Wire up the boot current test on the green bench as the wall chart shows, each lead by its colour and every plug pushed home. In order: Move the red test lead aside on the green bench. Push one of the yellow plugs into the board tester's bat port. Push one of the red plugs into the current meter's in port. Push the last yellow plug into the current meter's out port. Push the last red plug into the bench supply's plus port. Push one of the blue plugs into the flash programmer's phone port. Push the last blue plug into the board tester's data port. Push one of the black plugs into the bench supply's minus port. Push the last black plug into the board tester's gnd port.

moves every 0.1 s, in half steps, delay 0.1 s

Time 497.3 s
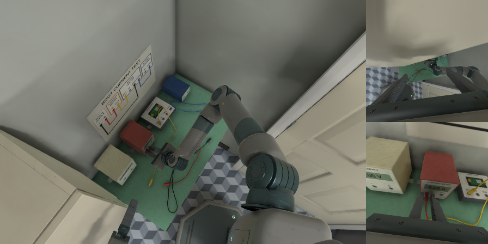C567 R463817340442571539555500583022e551725368 L461711255508576564538438569128e444625135

R527466475500480500500
R522470475500464500500
R515476476500454500500
R513478477500450500500
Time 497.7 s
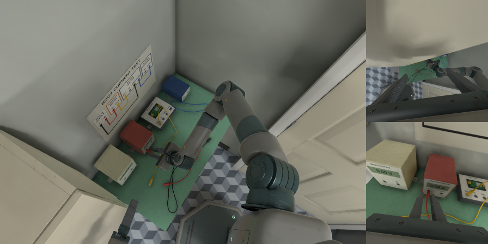C567 R467812336436571529541500591022e556719372 L462711255508576564538438569128e444625135

R513480475500448500500
R514480473500448500500
R515482472500448500500
R513482471500448500500
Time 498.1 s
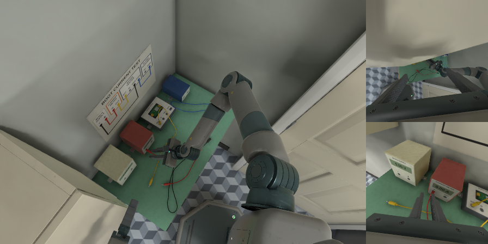C567 R469809332431571510513500599022e561710377 L462711255508576564538438569128e444625135

R514486469500448500500
R513488466500448500500
R509492465500448500500
R508498464500448500500
